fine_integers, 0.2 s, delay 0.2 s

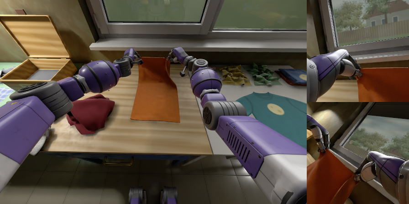R 789 -103 940, 64 41 -64, 54 35 77, 0, tips 13 39 125, 20 50 125, 4 53 127, -12 45 120. L 779 94 938, 61 -35 -71, -79 -32 -53, 0, tips 17 -43 126, 23 -57 127, 3 -51 126, -13 -47 122. Base. Head 0 53. Camera 165 0 1293, 61 0 -79, 0 -100 0
78937,-10276,93957,12126,22208,10347,0,1295,3938,12545,2013,5023,12548,392,5319,12710,-1240,4480,12008,77921,9437,93834,-21784,17505,-11389,0,1707,-4343,12558,2293,-5688,12715,307,-5108,12625,-1290,-4653,12202,0,0,0,4,9189

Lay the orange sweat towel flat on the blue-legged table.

80780,-10074,92309,12868,21562,10026,40,1642,6232,11693,1955,3917,12090,467,4516,12313,-1241,4484,12007,79786,9704,92302,-20044,17981,-10779,0,1758,-7053,11428,1957,-3846,12045,444,-4242,12148,-1290,-4649,12202,-1,14,1,4,9181
